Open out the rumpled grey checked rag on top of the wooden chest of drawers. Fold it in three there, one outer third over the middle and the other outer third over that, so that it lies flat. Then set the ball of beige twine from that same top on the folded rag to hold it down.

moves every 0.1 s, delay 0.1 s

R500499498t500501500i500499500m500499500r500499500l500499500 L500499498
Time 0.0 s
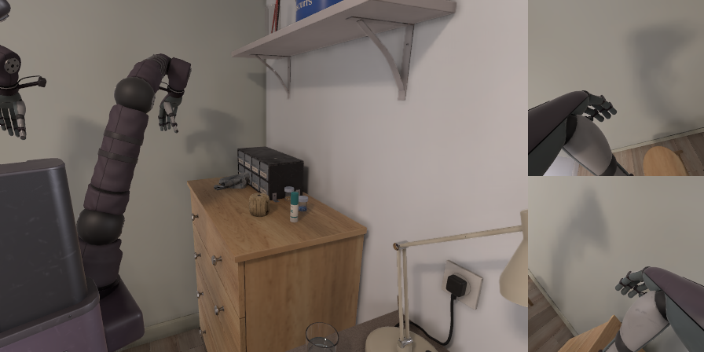C515 R406528559500600500436500577114t515476637i521609641m504609641r487610636l472611618e418496453 L302526498500600500564500423114t515524637i521391641m504391641r487390636l472389618e292497393

R504501498500502500500t500511502i500488500m500488500r500488500l501490503
R510504498500506500500
R520509499500512500500t500510501i500489500m500488500r500488500l500492501
R529514499500517500500t500505500m500495500r500495500l500495500
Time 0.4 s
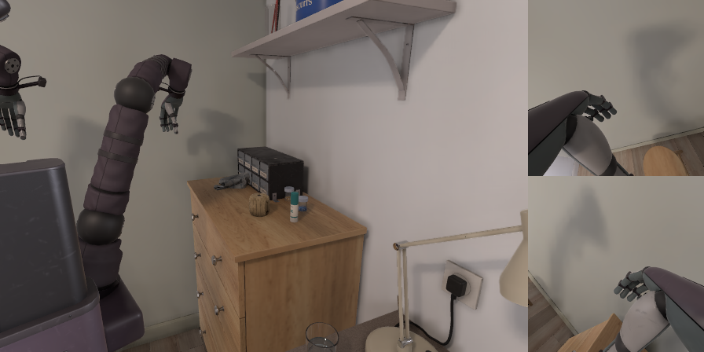C515 R408529559500600500439500579098t515486639i521598641m504599641r487599636l473602621e419496452 L302526498500600500564500423114t515524637i521391641m504391641r487390636l472389618e292497393

R535518499500521500500t500507501m500499500
R539519499501523500500t500501500i500499500m500499500
R540520500501524500500
R541520500501525500500
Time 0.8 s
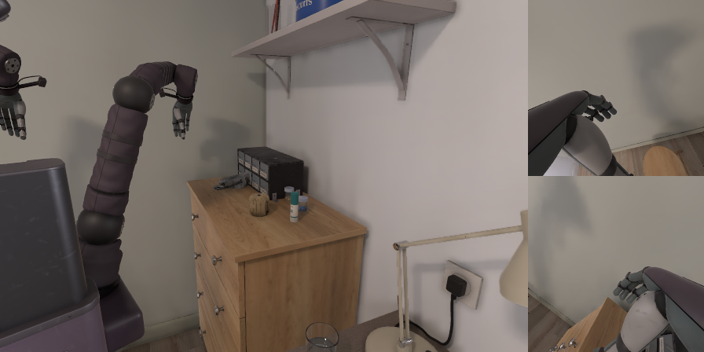C515 R418535559500600499458500591089t515491640i521595641m504595641r488595636l473598621e420495448 L302526498500600500564500423114t515524637i521391641m504391641r487390636l472389618e292497393

R541520500500525499500
R541520499500525499500
R541520499500524499500
R541520499501524500500
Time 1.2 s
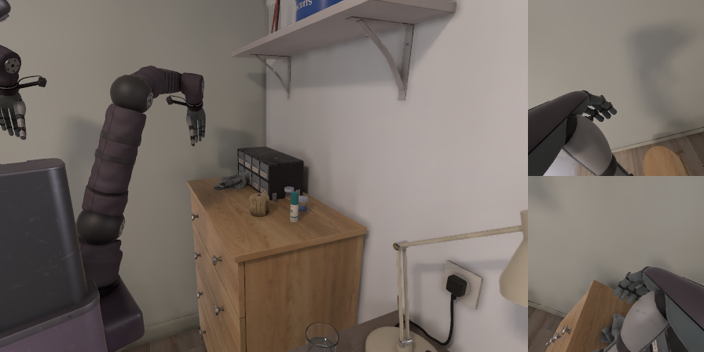C515 R431542560500600499484501599090t515490639i521595641m504595641r488595636l473598621e420495445 L302526498500600500564500423114t515524637i521391641m504391641r487390636l472389618e292497393

R541521500501524500500
R541521500501525500500
R541521500500525499500
R540520500500525499500
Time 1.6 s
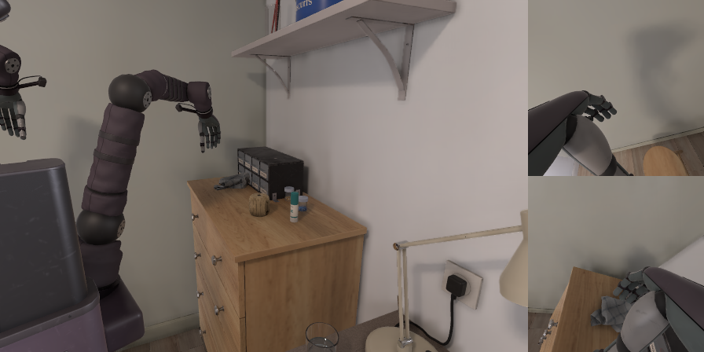C515 R444549560499600500510500599090t515490639i521595641m504595641r488595636l473598621e419495445 L302526498500600500564500423114t515524637i521391641m504391641r487390636l472389618e292497393

R540520500500524499500
R539520500500523499500
R535517500501520500500
R528513499501517500500
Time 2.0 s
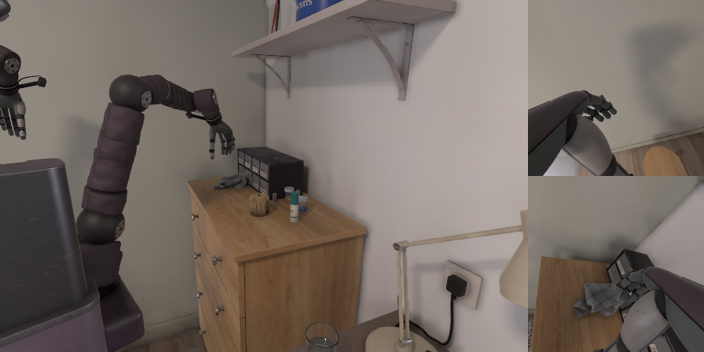C515 R457555560500600500536500593090t515490639i521595641m504595641r488595636l473598621e417495448 L302526498500600500564500423114t515524637i521391641m504391641r487390636l472389618e292497393

R519509499
R510505498500506499500
hold
hold
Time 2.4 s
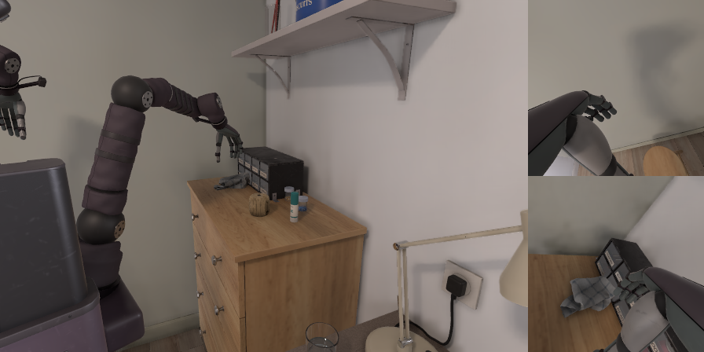C515 R463559560500600500547500588090t515490639i521595641m504595641r488595636l473598621e417495451 L302526498500600500564500423114t515524637i521391641m504391641r487390636l472389618e292497393

hold
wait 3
R500497498
hold
hold
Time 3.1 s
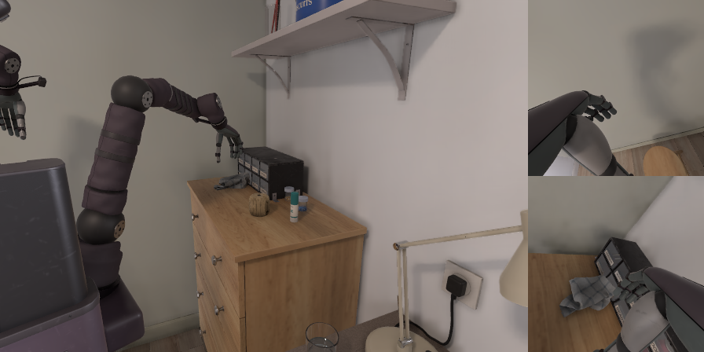C515 R463559560500600500547500588090t515490639i521595641m504595641r488595636l473598621e417495451 L302526498500600500564500423114t515524637i521391641m504391641r487390636l472389618e292497393

R499498498
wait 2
R500499498
hold
Rt500499500i500501500m500498500
Rt499496500i498505500m500483496r500489499l500497500
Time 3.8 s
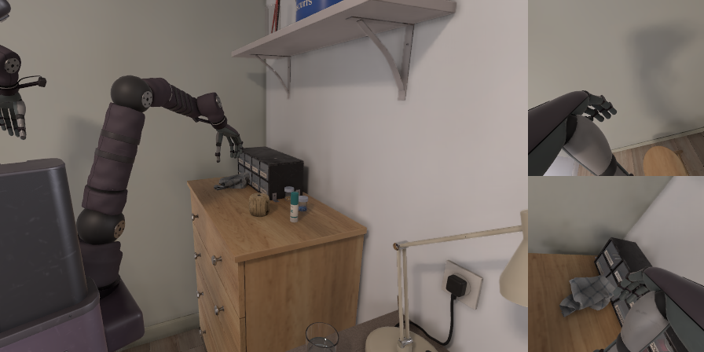C515 R463558560500600500547500588090t515490639i521595641m504595641r488595636l473598621e417495450 L302526498500600500564500423114t515524637i521391641m504391641r487390636l472389618e292497393

Rt500491499i496510500m501453474r501459486l499473500
Rt500489499i495512500m502448458r503441459l500444483
Rt501492499i496509500m502463453r503452443l504440454
Rt500495499r503478456l506465447
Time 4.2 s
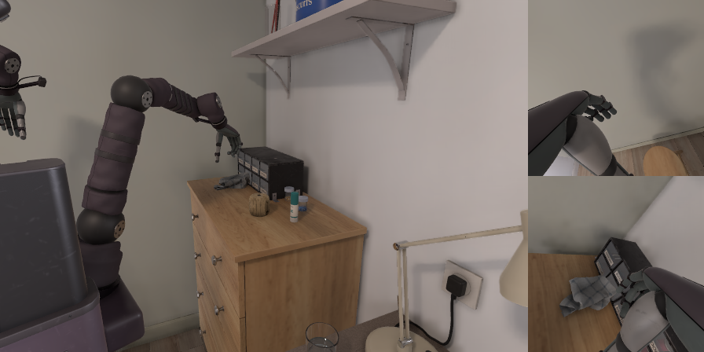C515 R463558560500600500547500588081t515479639i516606641m505543607r489542608l471553613e417495450 L302526498500600500564500423114t515524637i521391641m504391641r487390636l472389618e292497393

Rm501496487l505490465
Rm500498491r501499492l502499488
Rt500503501i500499500m500500493r500501493l501500494
R497501505500498500500t500514502i500488500m500500495l500501495
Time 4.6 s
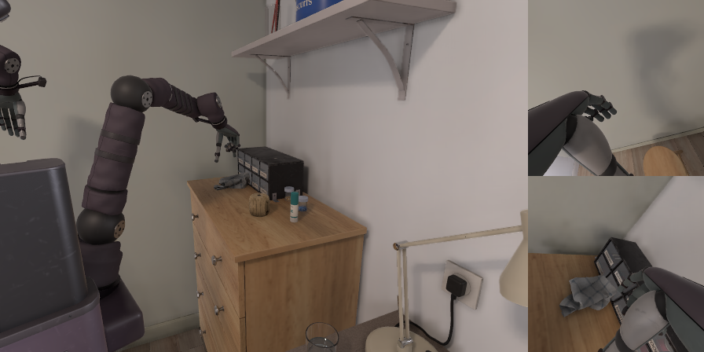C515 R463558560500600500547500588081t515476638i515609641m506535583r492531574l478530567e417495450 L302526498500600500564500423114t515524637i521391641m504391641r487390636l472389618e292497393

R494504515500494500500t500514502
R489508528500490500500t500513501i500489500
R485511539500486500500i500489500
R482513546500483500500i500489500
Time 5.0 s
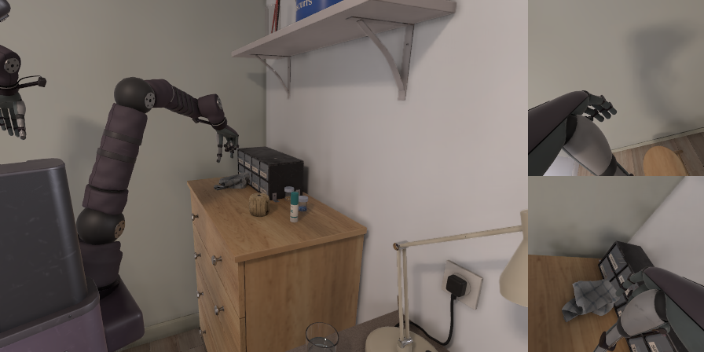C515 R461560565500600500541500591060t515491640i515596641m506535580r491533570l478532563e418496454 L302526498500600500564500423114t515524637i521391641m504391641r487390636l472389618e292497393

R480515549501481500500i500489500
R481519549501481500500t500503498i500489500
R483524548501483500500t500510500i500488500
R486531543501486500500t500511500i500488500
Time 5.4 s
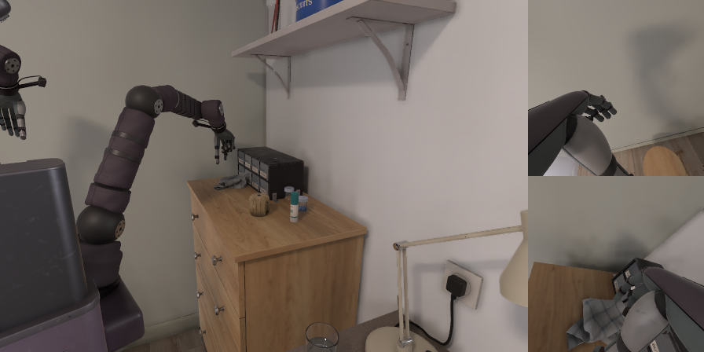C515 R456565581500600500522500597048t515495640i515581641m506535580r491533570l478532563e418500468 L302526498500600500564500423114t515524637i521391641m504391641r487390636l472389618e292497393

R489538538501489500500t500510500i500489500
R493539529501492500500t500508500i500494500
R496536519t500507500i500496500
R499525511t500507500
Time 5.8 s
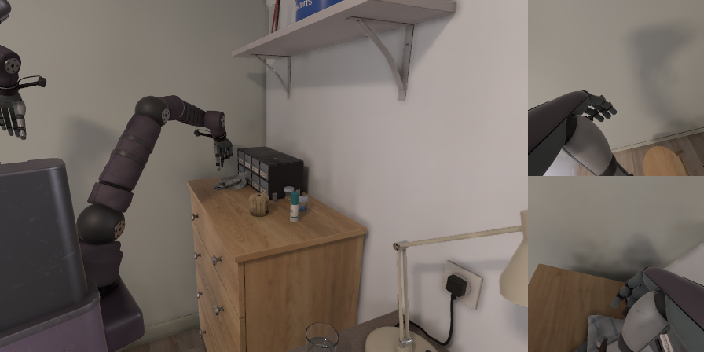C515 R452577593500600500510500599029t515508640i515569641m506535580r491533570l478532563e418508481 L302526498500600500564500423114t515524637i521391641m504391641r487390636l472389618e292497393

R499514504
Rt501505499i501489497m500500498r500500499l500500499
Rt500501500i500500499m500500499r500499500l501500500
Ri500501500l500500501
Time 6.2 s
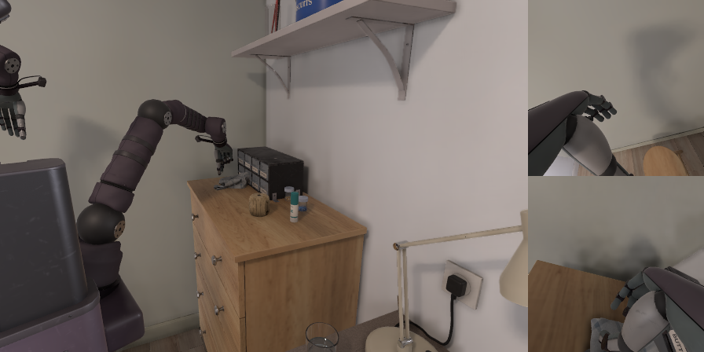C515 R452582595500600500509500600021t515514640i515565640m507535580r491533570l478532562e418510485 L302526498500600500564500423114t515524637i521391641m504391641r487390636l472389618e292497392

Rt499501500i499506501m500500501r500500501l500500501
Ri500501501
R501503498500503500500t500505499i500496499l500500499
R501509497500507500500t501517497i501484495m500500497r500501497l500500497
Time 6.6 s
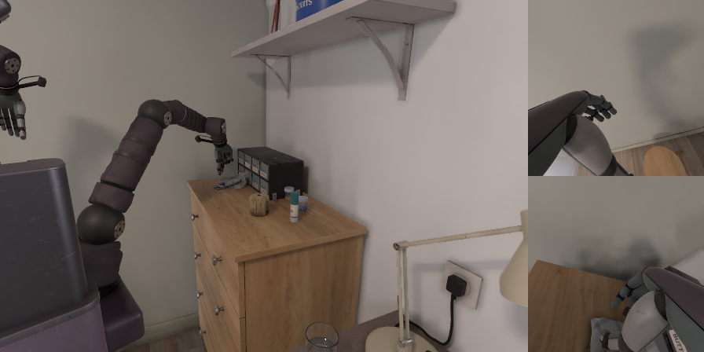C515 R452582595500600500509500600020t515516640i515567641m507535580r491532570l478532563e418510485 L302526498500600500564500423114t515524637i521391641m504391641r487390636l472389618e292497393

R502519496500511500500t501509499i501493498m500500499r500500499l500500499
R502527496500514500500t501518496i501484495m500500497r500500497l500501498
R502530496500513500500t499492502i499509504m500500502r500499502l500500502
R501527497
